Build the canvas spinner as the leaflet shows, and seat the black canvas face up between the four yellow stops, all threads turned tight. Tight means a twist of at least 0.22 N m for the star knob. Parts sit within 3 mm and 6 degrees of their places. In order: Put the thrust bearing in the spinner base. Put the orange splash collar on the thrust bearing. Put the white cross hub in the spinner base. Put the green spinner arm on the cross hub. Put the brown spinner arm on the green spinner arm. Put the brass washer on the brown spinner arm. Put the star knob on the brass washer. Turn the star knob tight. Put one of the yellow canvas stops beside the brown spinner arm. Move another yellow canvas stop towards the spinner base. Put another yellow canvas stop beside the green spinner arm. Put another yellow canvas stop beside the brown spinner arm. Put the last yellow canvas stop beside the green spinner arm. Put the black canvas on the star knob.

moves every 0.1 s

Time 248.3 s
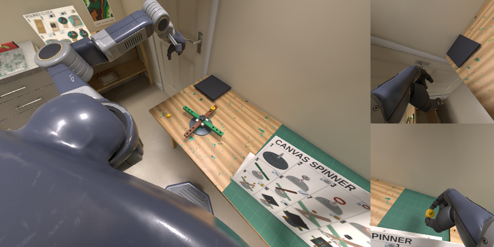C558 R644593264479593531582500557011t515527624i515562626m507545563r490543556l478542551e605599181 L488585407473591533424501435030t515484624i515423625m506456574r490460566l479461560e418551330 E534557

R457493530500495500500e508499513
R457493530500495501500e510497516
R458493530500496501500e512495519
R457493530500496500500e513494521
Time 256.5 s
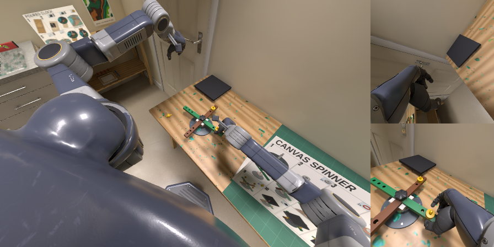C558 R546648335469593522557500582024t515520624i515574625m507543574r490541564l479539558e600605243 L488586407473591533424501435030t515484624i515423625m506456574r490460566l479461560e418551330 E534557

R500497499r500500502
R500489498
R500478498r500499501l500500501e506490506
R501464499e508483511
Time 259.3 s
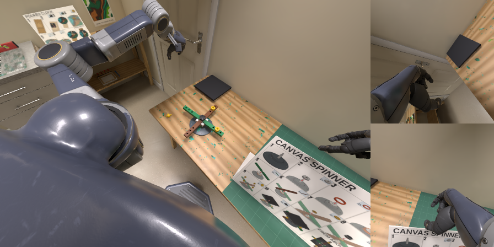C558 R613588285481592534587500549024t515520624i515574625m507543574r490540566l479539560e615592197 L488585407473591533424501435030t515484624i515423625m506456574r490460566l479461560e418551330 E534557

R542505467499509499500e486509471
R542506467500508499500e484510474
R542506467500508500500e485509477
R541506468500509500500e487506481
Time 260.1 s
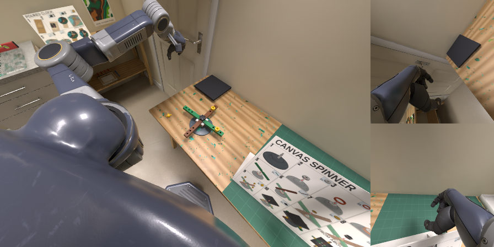C558 R651594256490592537597500526024t515520624i515574625m507543574r490540566l479539560e603598178 L488585407473591533424501435030t515484624i515423625m506456574r490460566l479461560e418551330 E534557

R541505467500509500500e496498493
R542506467500509499500e498497494
R542506468500509499500e500496495
R541505468500508500500e503494497
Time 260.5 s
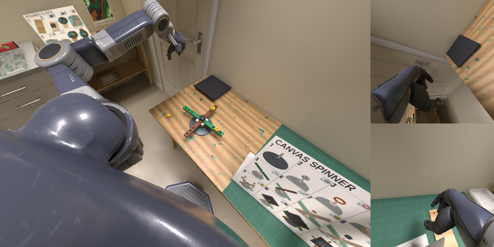C558 R670596242495592538599500513024t515520624i515574625m507543574r490540566l479539560e602597175 L488585407473591533424501435030t515484624i515423625m506456574r490460566l479461560e418551330 E534557

R541505467500508500500e504492498
R541506468500509499500e505492499
R540508469500509499500e506492500
R536516472500508499500e505496502
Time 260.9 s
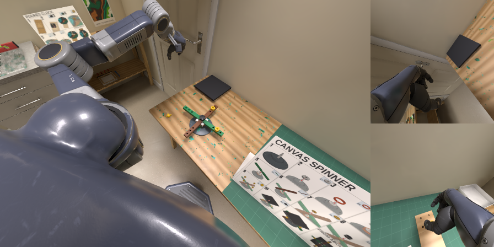C558 R689600228499592539600501500024t515520624i515574625m507543574r490540566l479539560e604593174 L488585407473591533424501435030t515484624i515423625m506456574r490460566l479461560e418551330 E534557

R531524476500507499500
R522533483500505499500
R513540490500503499500
R505544495
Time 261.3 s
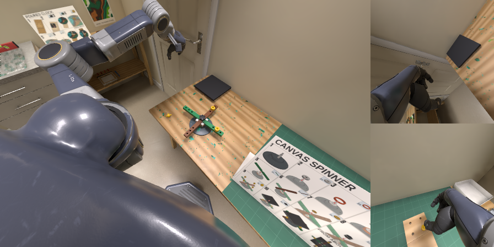C558 R700614220502592539600500493024t515520624i515574625m507543574r490540566l479539560e604596177 L488585407473591533424501435030t515484624i515423625m506456574r490460566l479461560e417551330 E534557

R501544498e489517505
R499544500e490515505
R498544500e490515506
R498544500
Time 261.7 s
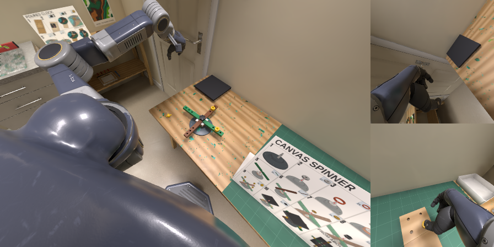C558 R700634220503592539600500493024t515520624i515574625m507543574r490540566l479539560e599604179 L488585407473591533424501435030t515484624i515423625m506456574r490460566l479461560e418551330 E534557

R499542500
R499536500
R499527499
R499514499
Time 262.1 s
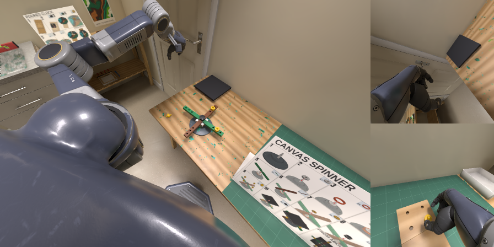C558 R700650220503592539600500493024t515520624i515574625m507543574r490540566l479539560e596608182 L488586407473591533424501435030t515484624i515423625m506456574r490460566l479461560e417551330 E534557

hold
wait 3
R499500500
hold
R499499500
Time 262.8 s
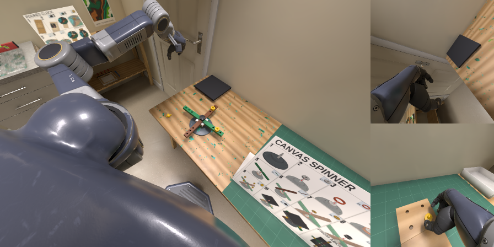C558 R700651220503592539600500492024t515520624i515574625m507543574r490540566l479539560e596609183 L488585407473591533424501435030t515484624i515423625m506456574r490460566l479461560e418551330 E534557

hold
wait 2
Re503493491
Re504487484
Re505485484
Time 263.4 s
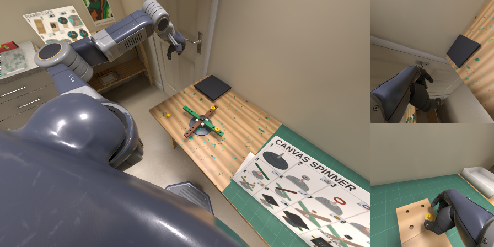C558 R700651220503592539600500492024t515520624i515574625m507543574r490540566l479539560e597606179 L488585407473591533424501435030t515484624i515423625m506456574r490460566l479461560e418551330 E534557

Re505484486
Re506483487
Re507482488
Re507481488
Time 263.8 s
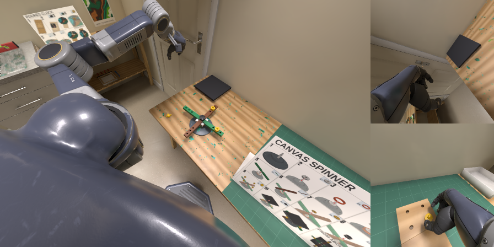C558 R700651220503592539600500492024t515520624i515574625m507543574r490540566l479539560e599599173 L488585407473591533424501435030t515484624i515423625m506456574r490460566l479461560e418551330 E534557

Re507482490
hold
hold
hold
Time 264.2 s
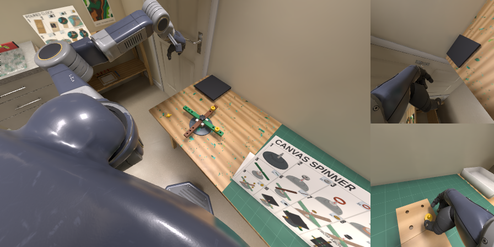C558 R700651220503592539600500492024t515520624i515574625m507543574r490540566l479539560e601594170 L488585407473591533424501435030t515484624i515423625m506456574r490460566l479461560e418551330 E534557

R497510499
R497519498500501500500
R498520498
R499515499
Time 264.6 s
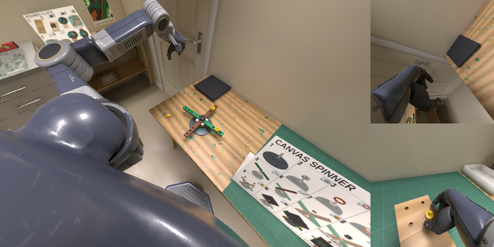C558 R699658219503592539600500492024t515520624i515574625m507543574r490540566l479539560e600597172 L488585407473591533424501435030t515484624i515423625m506456574r490460566l479461560e418551330 E534557

R499508499500500500500
hold
hold
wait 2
Rt500505500i500496500
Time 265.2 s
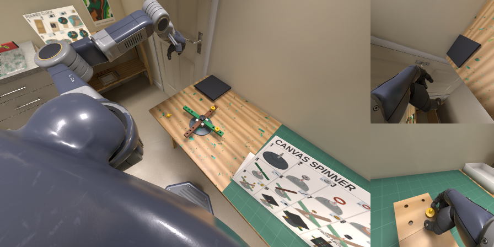C558 R699660219503592539600500492024t515520624i515574625m507543574r490540566l479539560e600598173 L488585407473591533424501435030t515484624i515423625m506456574r490460566l479461560e418551330 E534557

hold
Rt500505500i500496500
Rt500504500i500496500
Rt500504500
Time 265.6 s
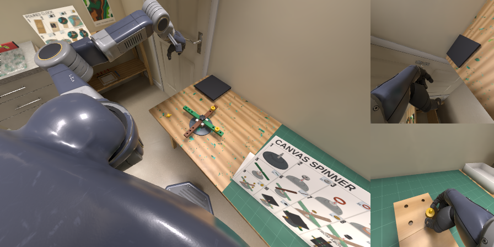C558 R699660219503592539600500492015t515526624i515569625m507543574r490540566l479539560e600598173 L488585407473591533424501435030t515484624i515423625m506456574r490460566l479461560e418551330 E534557

Rt500504500i500496500
Rt500504500i500496500
Rt500504500
Rt500504499
Rt501511497i501490497m500500498r500500498l500501498
Rt502518494i503482494m500500497r500500497l501500497
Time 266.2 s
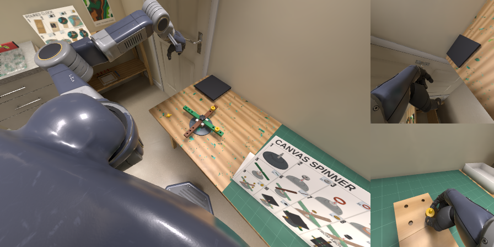C558 R699660219503592539600500492010t515530624i515567625m507543573r490540565l479539559e600598173 L488585407473591533424501435030t515484624i515423625m506456574r490460566l479461560e418551330 E534557

Rt502518494i503481494m500500497r500500497l501500497
R500495500t502519494i503481494m500500497r500500497l501501497e503495498
R499487500m500500497r500500497l501500497
R499476499m500500497r500500497l500500498
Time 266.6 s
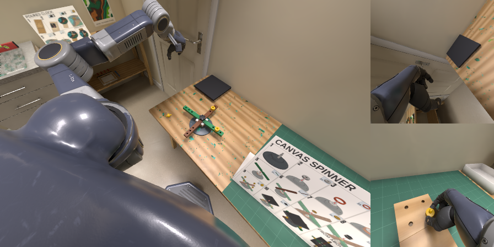C558 R699658219503592539600500491009t515531624i516565625m507544569r490540561l479540555e600596172 L488585407473591533424501435030t515484624i515423625m506456574r490460566l479461560e417551330 E534557

R499464499m500500497r500500497l500500498
R499455499e503481488
R499449500m500500497r500501497l500501498e505476488
R499446500e506476490
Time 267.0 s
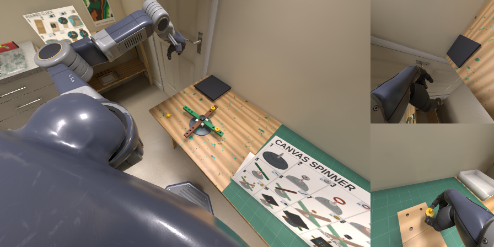C558 R699642219504592539600500491009t515531624i516565625m507544566r490540559l479540553e601589166 L488585407473591533424501435030t515484624i515423625m506456574r490460566l479461560e418551330 E534557

R499445500e507476492
R500446500m500501498r499501499l500501499e507475493
R500446500e508473495
R499446500
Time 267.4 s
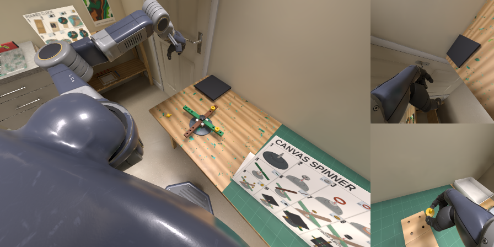C558 R700615219503592538600500491009t515531624i516565625m507545563r490541557l478541551e603577163 L488585407473591533424501435030t515484624i515423625m506456574r490460566l479461560e418551330 E534557

R499446499r500502499l500501499
R497446500e508472500
R495446502500499500500e505470499
R487452508500496500500e503475499
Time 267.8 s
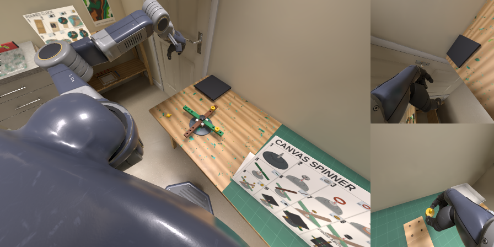C558 R699591220503592538600500492009t515531624i515565625m507545563r490543556l478542551e606565162 L488585407473591533424501435030t515484624i515423625m506456574r490460566l479461560e418551330 E534557

R474462515500492500500e498485496
R463476521500490500500e494494493
R457490524500488501500e491501491
R455500526500487501500e492504492
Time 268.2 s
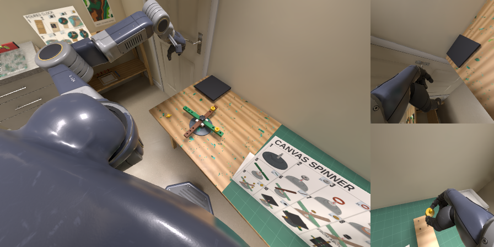C558 R684581229498592538600500506009t515531624i515565625m507545563r490543556l478542551e603562159 L488586407473591533424501435030t515484624i515423625m506456574r490460566l479461560e418551330 E534557

R455504527501487500500e492508493
R454505527501487500500e494509496
R454505527500487501500e495507496
R454506526500487501500e496507497
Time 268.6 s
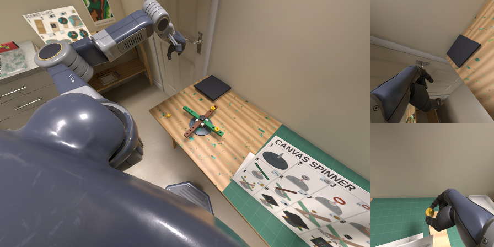C558 R664582241490592537597500526009t515531624i515565625m507545563r490543556l478542551e600565156 L488585407473591533424501435030t515484624i515423625m506456574r490460566l479461560e418551330 E534557

R454505526500487500500e498507499
R454504527500487500500e502506503
R455505527500487501500e504505504
R455505527501487501500e505503506
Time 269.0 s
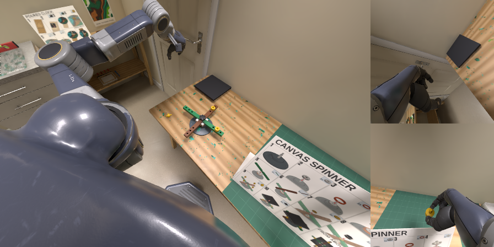C558 R644585253483593534590500544009t515531624i515565625m507545563r490543556l478542551e600567156 L488585407473591533424501435030t515484624i515423625m506456574r490460566l479461560e418551330 E534557

R455505527501488501500e507503507
R454505527500488500500e511502511
R454505527500487500500e513501513
R455505526500487500500e515499516
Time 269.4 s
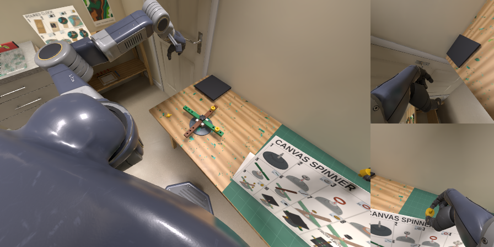C558 R623587266477592530580500560009t515531624i515565625m507545563r490543556l478542551e604568160 L488585407473591533424501435030t515484624i515423625m506456574r490460566l479461560e418551330 E534557

R455504526500487501500e518498520
R455504527500487501500e520497522
R455505527501488500500e520496527
R454505526501488500500e521497532
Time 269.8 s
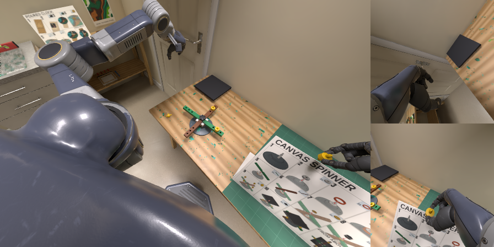C558 R603590278471592525567500575009t515531624i515565625m507545563r490543556l478542551e612566170 L488585407473591533424501435030t515484624i515423625m506456574r490460566l479461560e418551330 E534557

R454505527500487500500e523495537
R454505527500487500500e522494542
R455504527500488500500e520495546
R455504527500488500500e517495551
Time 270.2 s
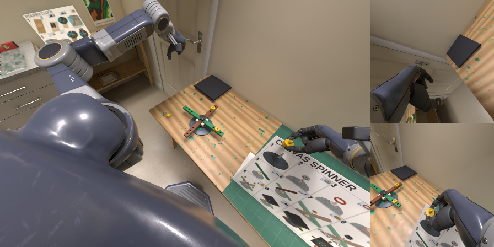C558 R582592290467592519551501586009t515531624i515565625m507545563r490543556l478542551e622564189 L488585407473591533424501435030t515484624i515423625m506456574r490460566l479461560e418551330 E534557

R455505527501487500500e512496553
R454505526501487500500e507498556
R454504526500488500500e504498557
R455505526500488501500e498498556
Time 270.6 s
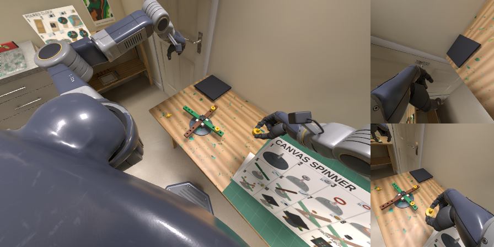C558 R562594302464592512533501594009t515531624i515565625m507545563r490543556l478542551e626562214 L488585407473591533424501435030t515484624i515423625m506456574r490460566l479461560e418551330 E534557

R455505527501488501500e492501556
R454504527501488500500e488500556
R455504526501487500500e483500552
R455504526501487500500e481501548
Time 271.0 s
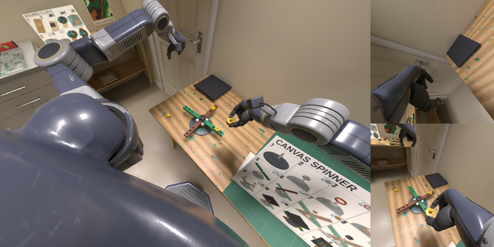C558 R542597315462592505514501599009t515531624i515565625m507545563r490543556l478542551e621562239 L488585407473591533424501435030t515484624i515423625m506456574r490460566l479461560e418551330 E534557

R455505526500488500500e477501547
R455506526500488500500e474503544
R456507526501488500500e471505540
R460514523501489501500e472508533
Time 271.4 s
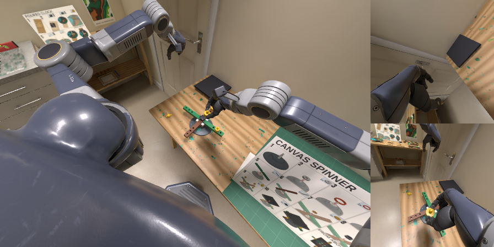C558 R522600327462592497495501600009t515531624i515565625m507545563r490543556l478542551e609562259 L488586407473591533424501435030t515484624i515423625m506456574r490460566l479461560e418551330 E534557

R465522520501490501500
R474531515501493500500
R484539509501496500500
R493543504501498501500e491524502
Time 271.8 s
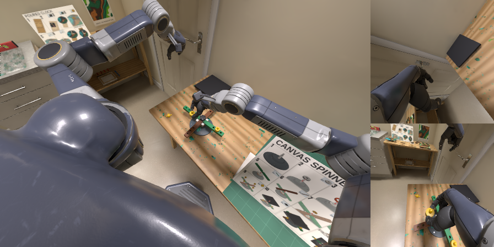C558 R509613334462592493483501599009t515531624i515565625m507545563r490543556l478542551e599569267 L488585407473591533424501435030t515484624i515423625m506456574r490460566l479461560e418551329 E534557

R499544500e496523497
R501544498e496525495
R501544498e495524495
R501534498
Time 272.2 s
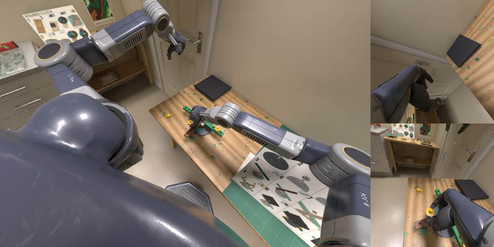C558 R509633334462592493482500598009t515531624i515565625m507545563r490543556l478542551e597580266 L488585407473591533424501435030t515484624i515423625m506456574r490460566l479461560e418551330 E534557

R501515499
R501502499
hold
R500499498
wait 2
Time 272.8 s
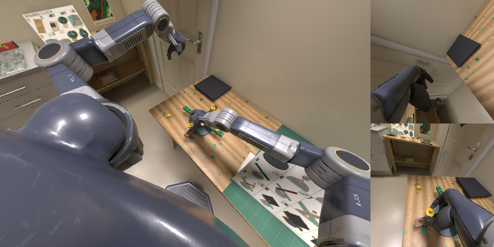C558 R509637334462592493483500598009t515531624i515565625m507545563r490543556l478542551e597582265 L488586407473591533424501435030t515484624i515423625m506456574r490460566l479461560e418551330 E534557

R501499498
hold
hold
hold
R500511498
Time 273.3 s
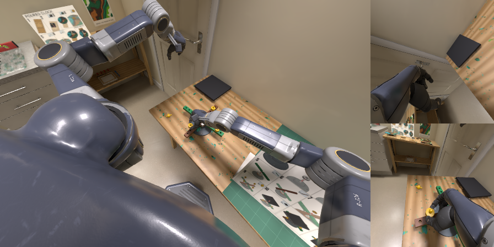C558 R509637334462592493483500598009t515531624i515565625m507545563r490543556l478542551e597582265 L488586407473591533424501435030t515484624i515423625m506456574r490460566l479461560e418551330 E534557

R500521498
R500515499
R500504499
hold
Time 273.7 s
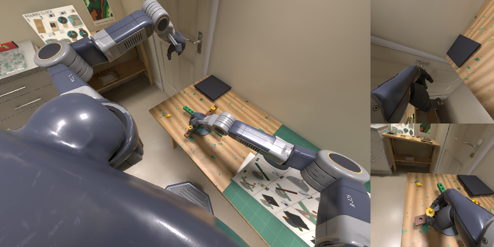C558 R509643334462592493482500598009t515531624i515565625m507545563r490543556l478542551e596586264 L488586407473591533424501435030t515484624i515423625m506456574r490460566l479461560e418551329 E534557

hold
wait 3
R501499497
R502499496
R502501497
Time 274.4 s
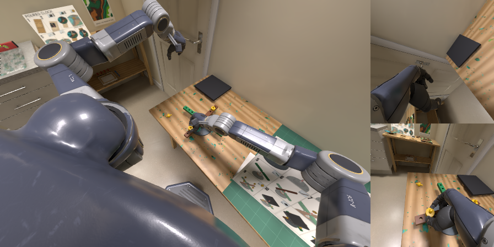C558 R509643334462592493482500598009t515531624i515565625m507545563r490543556l478542551e596586264 L488586407473591533424501435030t515484624i515423625m506456574r490460566l479461560e418551330 E534557

R501502498
R500503499
R500503499
R500503498
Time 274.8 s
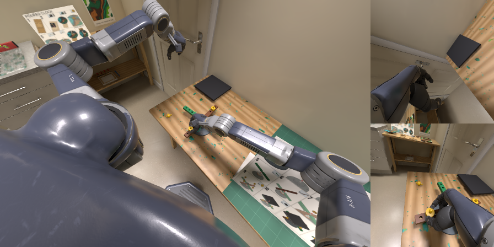C558 R509644334462592493483500598009t515531624i515565625m507545563r490543556l478542551e596587263 L488586407473591533424501435030t515484624i515423625m506456574r490460566l479461560e418551330 E534557

R500503498
hold
hold
R500499499
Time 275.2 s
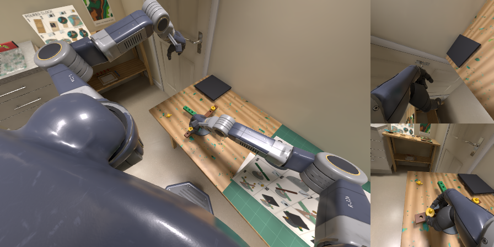C558 R509645333462592493483500598009t515531624i515565625m507545563r490543556l478542551e596587263 L488586407473591533424501435030t515484624i515423625m506456574r490460566l479461560e418551330 E534557

hold
hold
R500504498
R501507498e498500502
